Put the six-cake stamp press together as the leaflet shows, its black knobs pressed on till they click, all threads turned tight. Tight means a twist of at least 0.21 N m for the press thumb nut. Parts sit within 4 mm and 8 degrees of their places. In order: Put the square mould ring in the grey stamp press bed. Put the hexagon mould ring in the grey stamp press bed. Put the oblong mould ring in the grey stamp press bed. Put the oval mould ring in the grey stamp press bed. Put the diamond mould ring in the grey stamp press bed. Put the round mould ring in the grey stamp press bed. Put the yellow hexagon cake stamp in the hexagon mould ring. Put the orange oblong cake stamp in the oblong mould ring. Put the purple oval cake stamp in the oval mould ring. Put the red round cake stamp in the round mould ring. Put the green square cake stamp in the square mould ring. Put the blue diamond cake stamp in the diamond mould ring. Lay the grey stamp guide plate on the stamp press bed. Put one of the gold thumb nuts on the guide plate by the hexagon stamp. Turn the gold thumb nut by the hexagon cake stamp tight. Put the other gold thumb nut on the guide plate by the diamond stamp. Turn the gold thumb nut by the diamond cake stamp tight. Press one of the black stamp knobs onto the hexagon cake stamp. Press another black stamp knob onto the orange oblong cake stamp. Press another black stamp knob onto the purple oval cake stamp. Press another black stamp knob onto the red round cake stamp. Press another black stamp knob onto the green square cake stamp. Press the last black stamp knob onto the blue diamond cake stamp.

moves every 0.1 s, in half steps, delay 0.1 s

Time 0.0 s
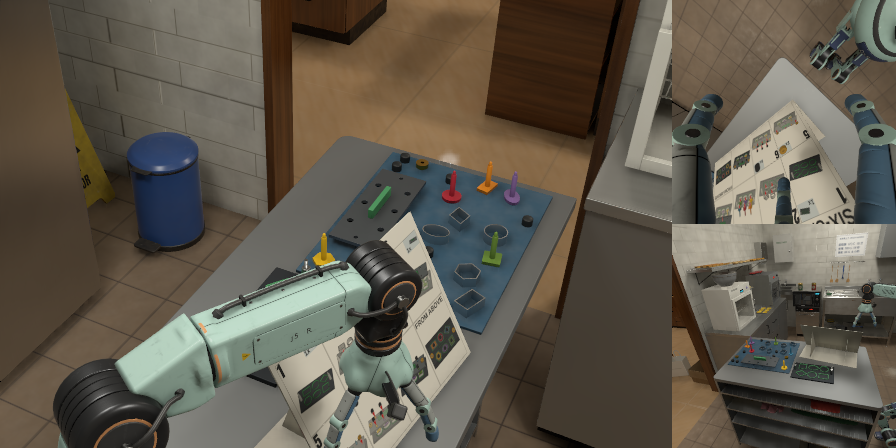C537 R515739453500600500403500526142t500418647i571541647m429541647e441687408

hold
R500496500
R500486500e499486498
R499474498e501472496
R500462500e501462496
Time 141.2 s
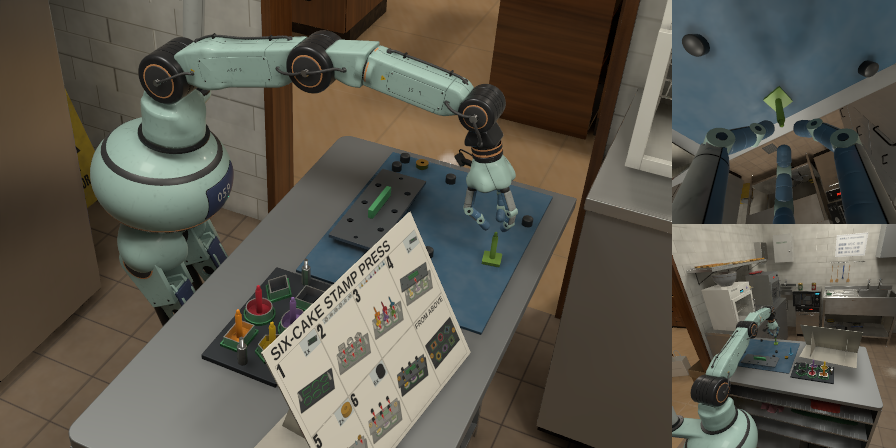C537 R583774612521597489597480509026t500479646i518511646m481511647e492710658

hold
R501514497
R501528497502498499500
R501536497
R499536498499500498500
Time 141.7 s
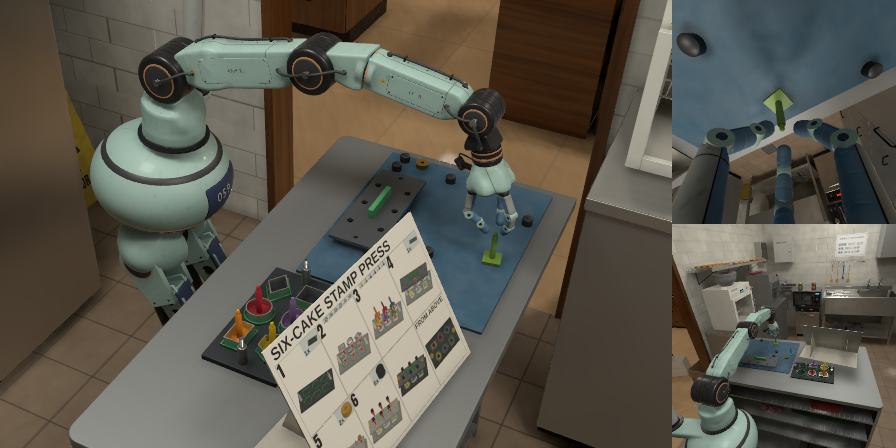C537 R583777612522597489597479509026t500479646i518511646m481511647e492711658

R499534498
R500526500
R500518500
R500506500
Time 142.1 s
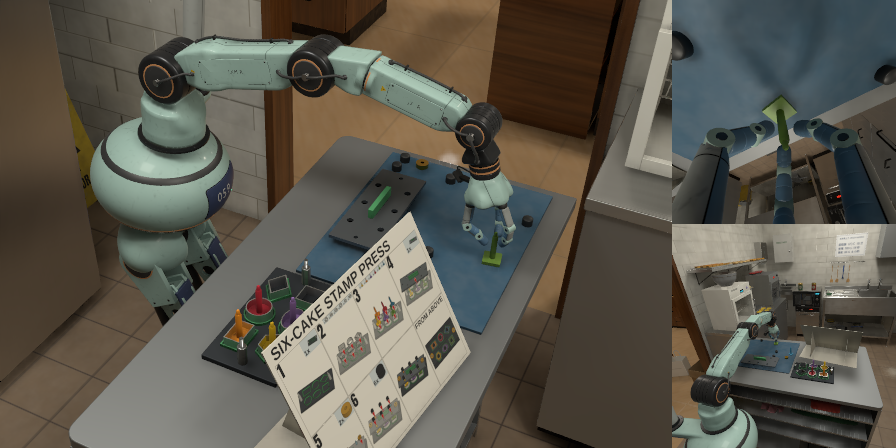C537 R583785612522597489597479509026t500479646i518511646m481511647e493712658

hold
hold
Rt500504500i496498500m504498500
hold
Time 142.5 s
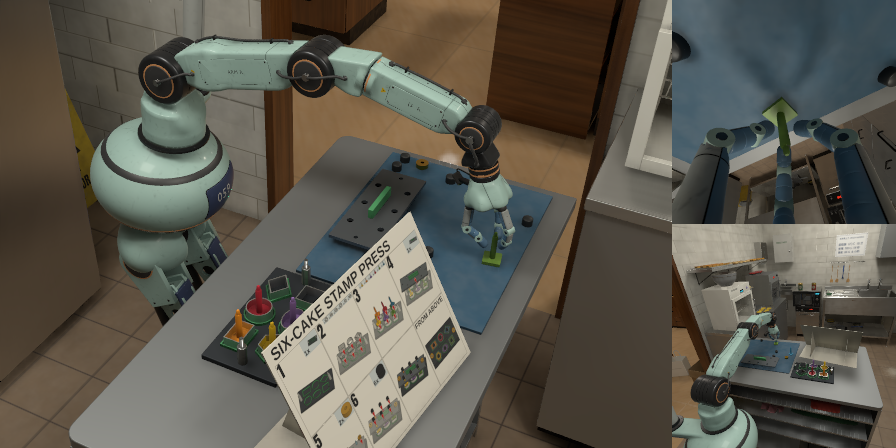C537 R583785612522597489597479509025t500480646i518510647m482511647e493712658

Ri496498500m504497500
Rt500504500i496497500m504497500
Rt500504500i496497500m504497500
Rt500504500i496497500m505498500
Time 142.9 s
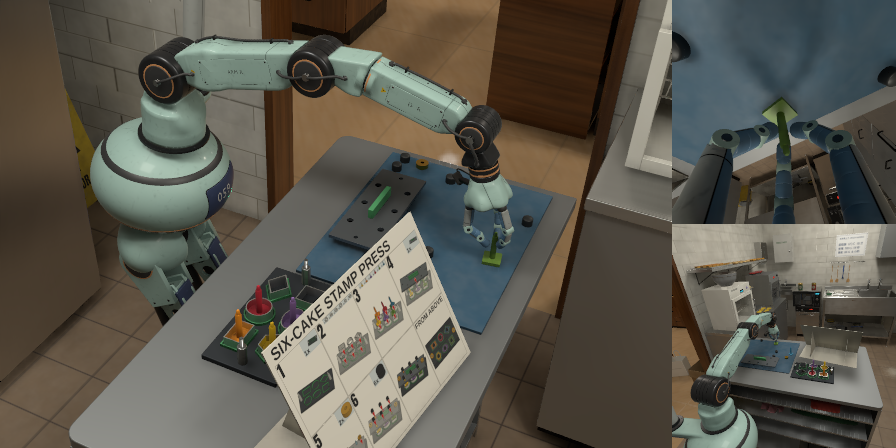C537 R583785612522597489597479509014t500485646i513507647m487507647e493712658

Rt500504500i495498500m505498500
Rt500504501i495498500m505497500
Rt500501499i497498498m503498498
Rt500506496i491495494m509495494
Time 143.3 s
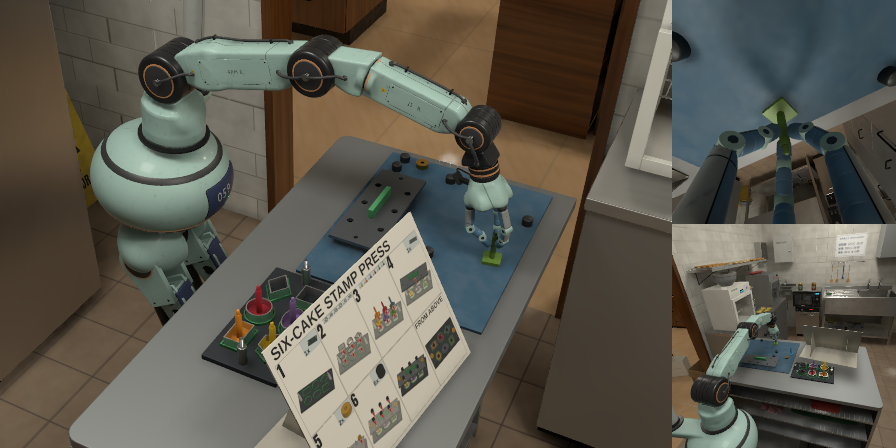C537 R583785612522597489597479509009t500487647i511506648m489506648e493712658

Rt500510494i485491490m515491490
Rt500512493i484491489m516491489
Ri484491490
Rt500511494
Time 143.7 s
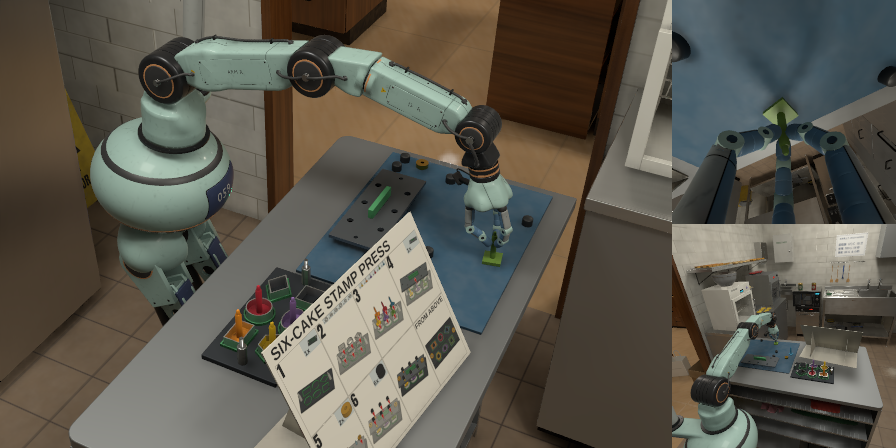C537 R583785612522597489597479509007t500488646i510505646m490505646e493712658

Rm515492491
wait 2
R498480501
R494462500
R477448500
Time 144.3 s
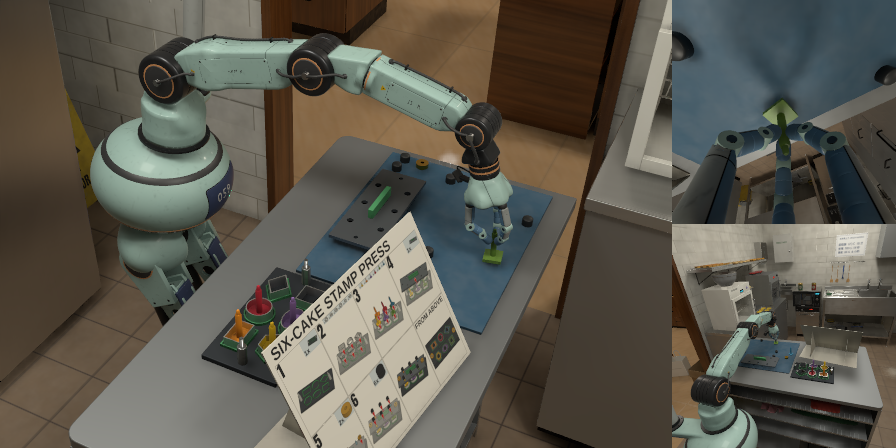C537 R583782612522597489597478509006t500488645i510505646m490505646e492711658

R453446499
R428446495501502502500
R412454490501504502500
R406464484503506501500
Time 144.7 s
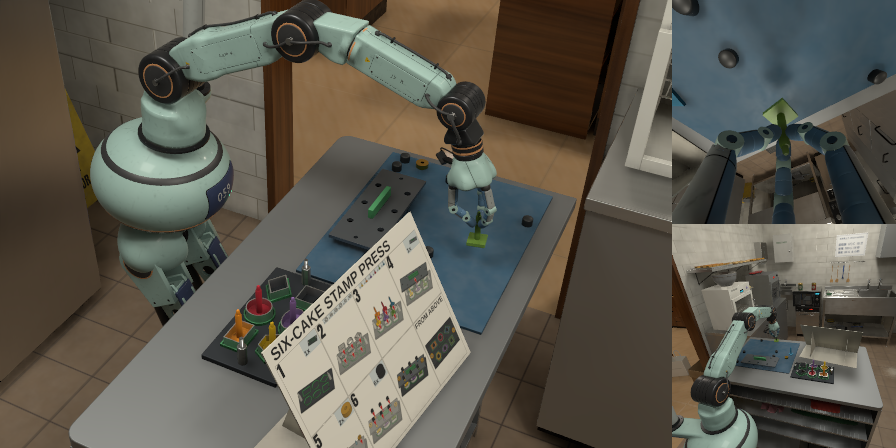C537 R569770610522597488597479508006t500488645i510505646m490505646e482688660

R402470479503506503500
R402476475501506504500
R401478471501506504500
R402484467501506504500
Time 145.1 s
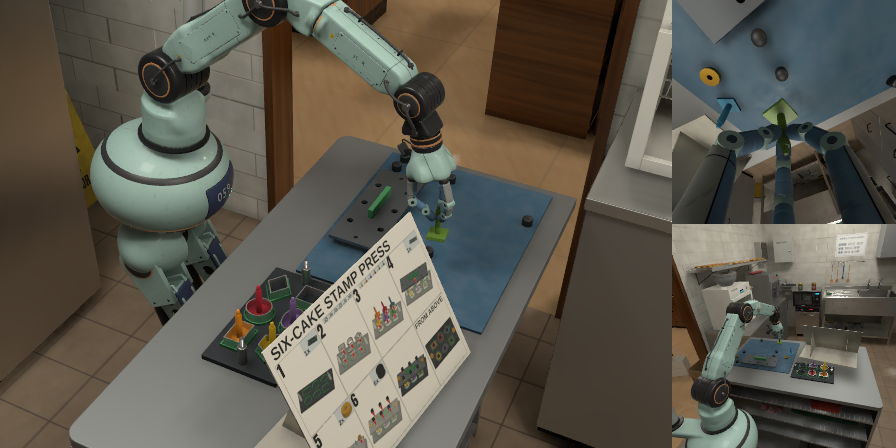C537 R547764605521597489598479503006t500488645i510505646m490505646e468673660

R402486462501506504500
R403490460501506504500
R403492460503506503500
R405496457503506503500
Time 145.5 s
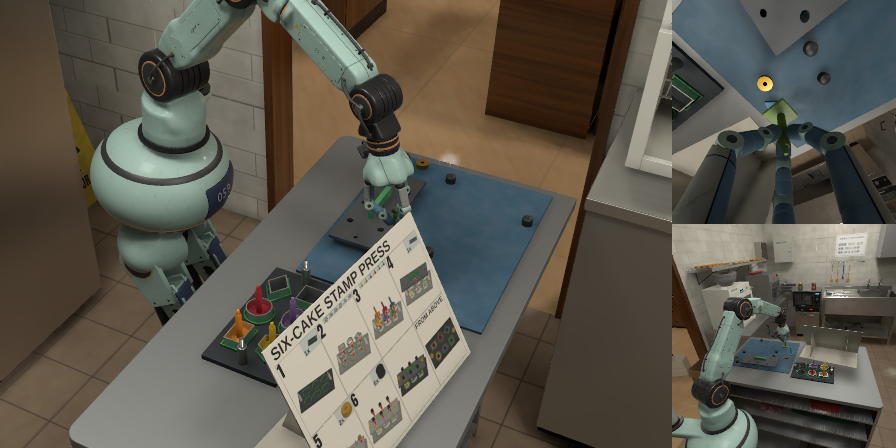C537 R526762596519598489598481499006t500488645i510505646m490505646e457666659

R405498453501506502500
R408504449501506502500
R411508451501506504500
R415516449501506504500
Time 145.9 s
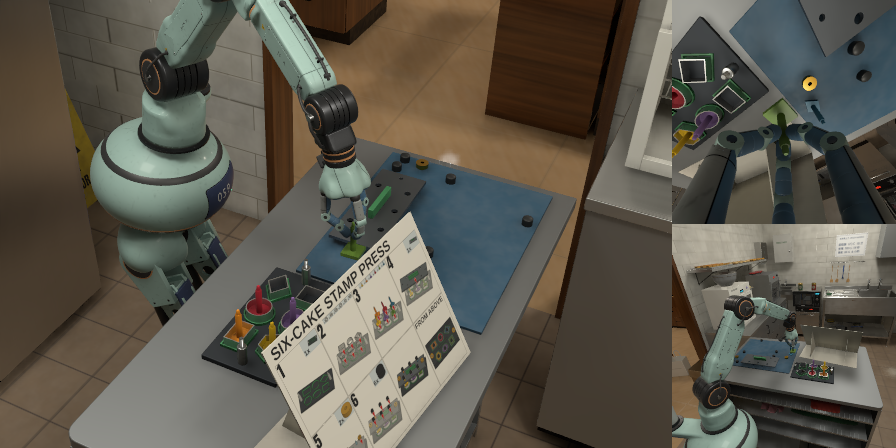C537 R506763585517598489598482494006t500488645i510505646m490505646e449663656

R423524450
R439536460
R458542470i485491490m515493491
R478540484
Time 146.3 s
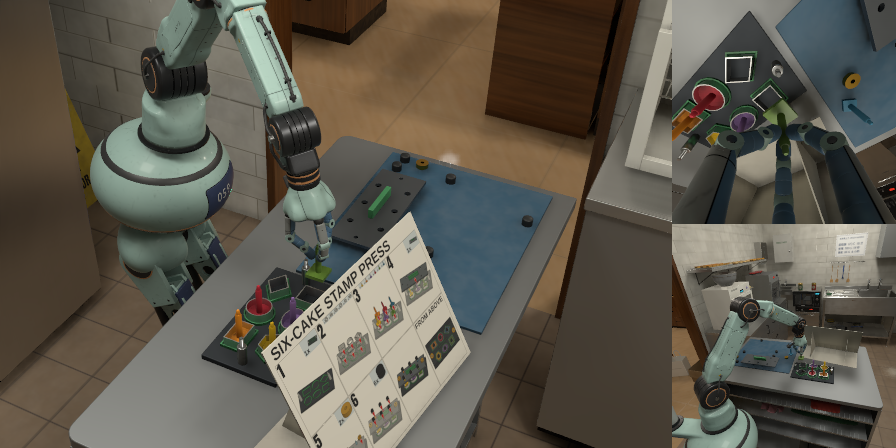C537 R492770576517598490598482493006t500488645i510505646m490505646e446665649

R492530494
R497516499
hold
hold
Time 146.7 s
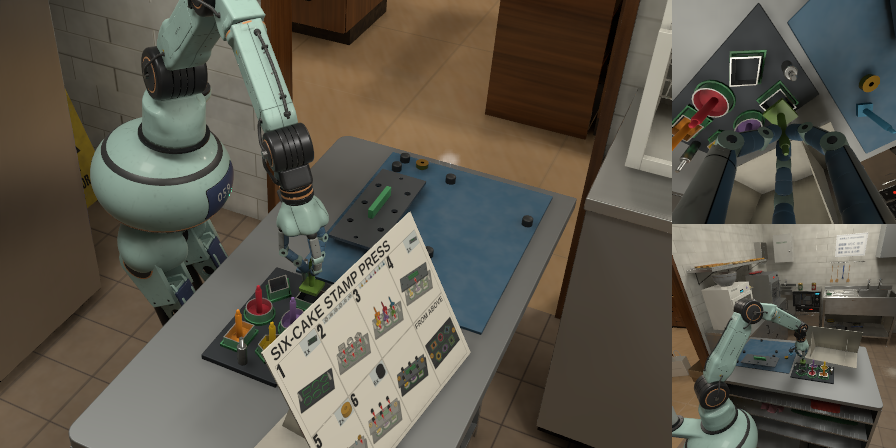C537 R491774575516598489598483493006t500488645i510505646m491505646e446667648

hold
R500500500
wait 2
R500502500
R500506500501502502500
R499510498
R499512498503502501500
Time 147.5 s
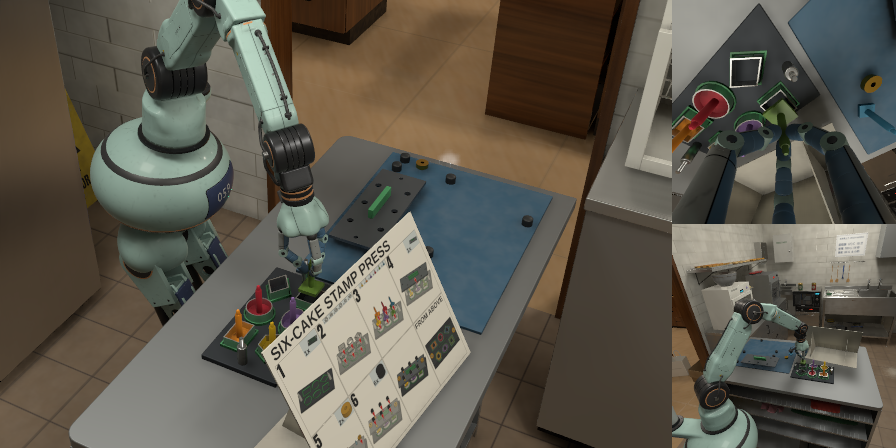C537 R491775575515598489598484492006t500488645i510505646m491505646e447667647

R499512498
R500512500
R500510500
R500510500
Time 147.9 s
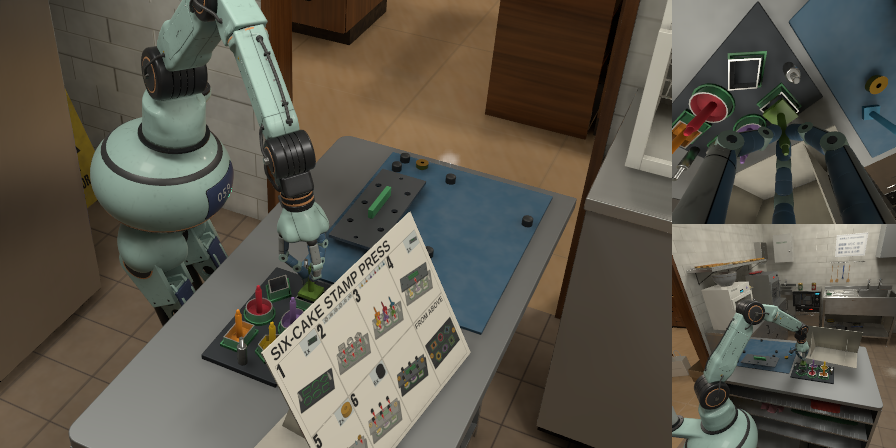C537 R491778575515598490598484491006t500488645i510505646m491505646e448669646

R500510500
R500512500
R500512500
R498512501
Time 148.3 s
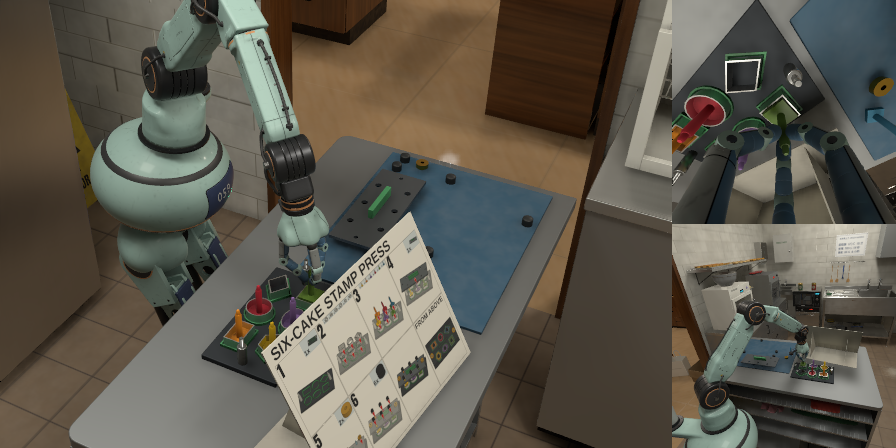C537 R491780574515598490598484491006t500488645i510505646m491505646e448669645

R498510501
R500510500501502502500
R500512500
R500512500500500500500
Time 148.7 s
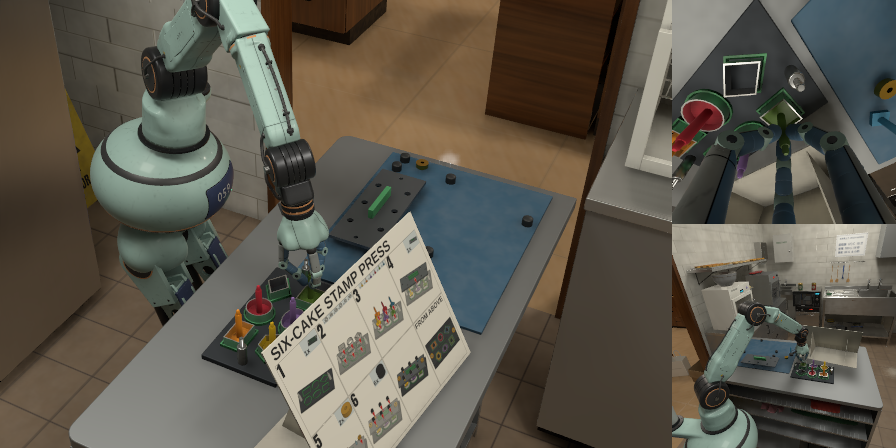C537 R491783575514599491598485490006t500488645i510505646m491505646e449671644

R500510500
R500510500
R500508500
R500500500
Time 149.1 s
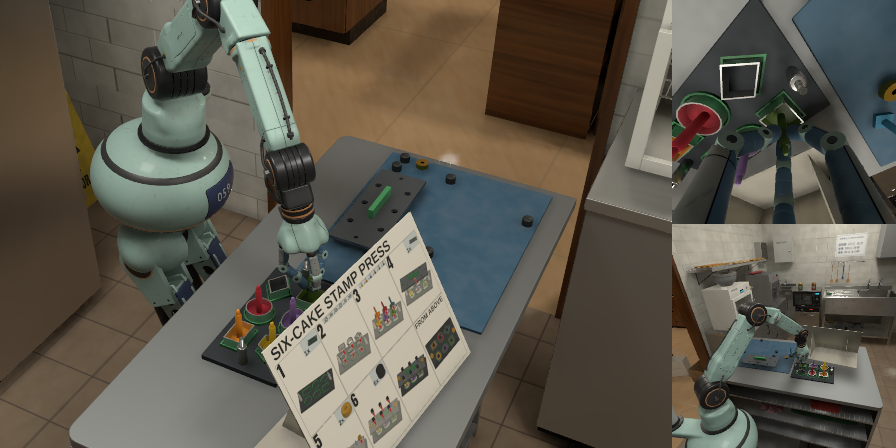C537 R491784575515598490598484490006t500488645i510505646m491505646e449671643

hold
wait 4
R500500500t500507496i490493494m510496495
R500498500t500502499i498498499m502499499
Rt500499500i501501500m499501500
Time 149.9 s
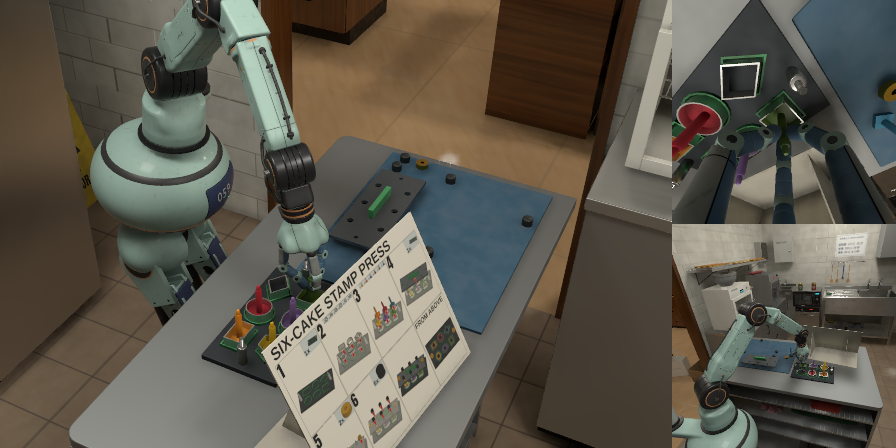C537 R491784575515598490598485490007t500488645i510505646m491505646e449671644

R502494499t500497500i503502500m497502500
R500478500t500494500i505503500m494503500
R501460502t500493500i506504500m493504500
R507442508t500496500i504503500m495503500
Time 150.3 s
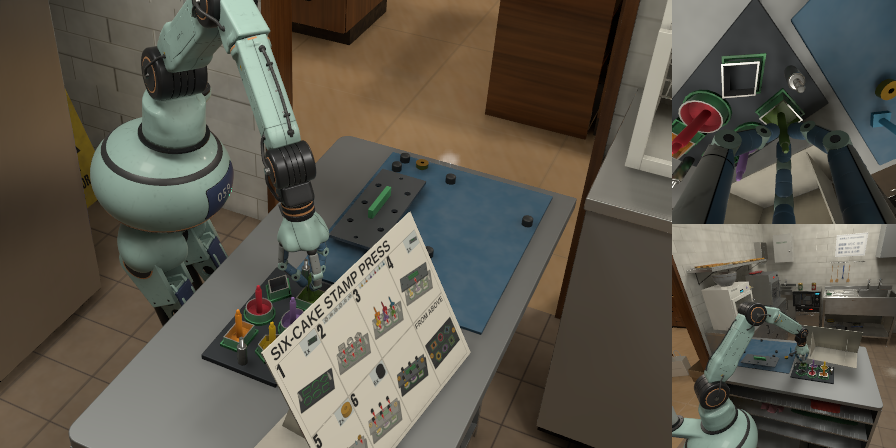C537 R491781575515598490598485490013t500485646i513507646m488507646e448670644

R515430518t500498501
R518420538503506503500
R520418557504514505500
R529426566506516506500
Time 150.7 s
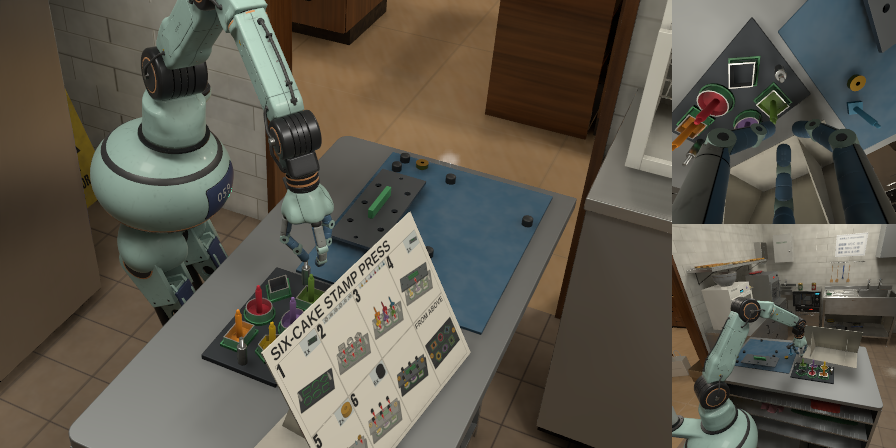C537 R494764581513599491598486487024t500480647i517510646m483510646e446661655

R543434568507518508500
R563450554507518508500
R585464538507518508500
R599486512509520507500
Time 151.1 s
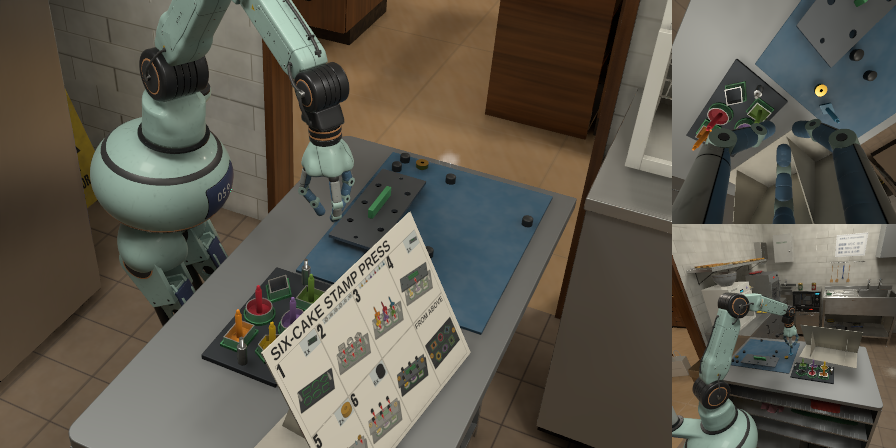C537 R504751594506600493596492473024t500480647i517510646m483510646e450660661

R604504489508520506500
R600522471508518504500
R593536463506514504500
R575556465503508503500
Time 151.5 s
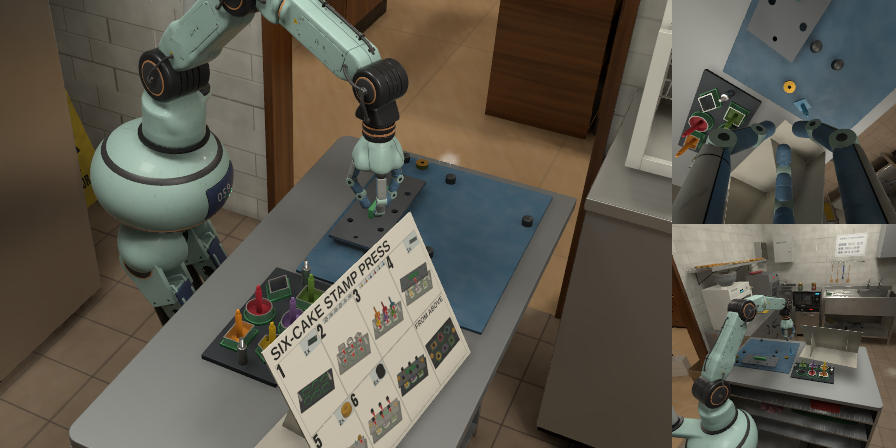C537 R526753592500600499591499460024t500480647i517510646m483510646e466678651

R555574470502504499500
R528576484
R508570493
R499552498
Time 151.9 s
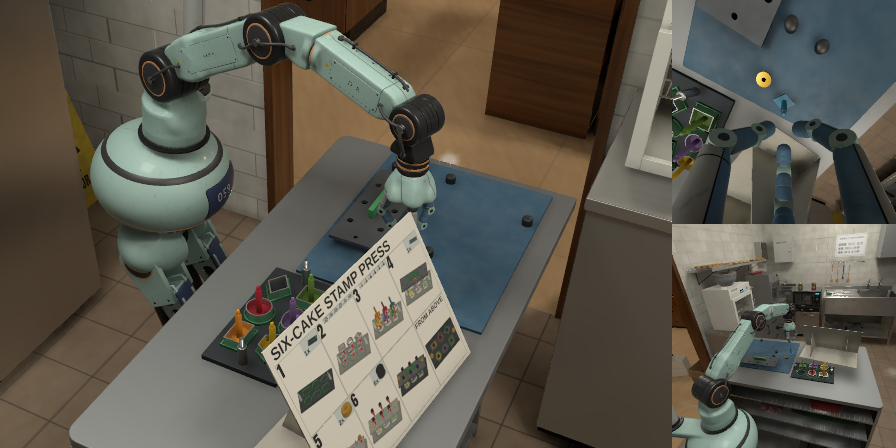C537 R536766587499600500590501457024t500480647i517510646m483510646e473690645

R499536498
R499520498
hold
hold
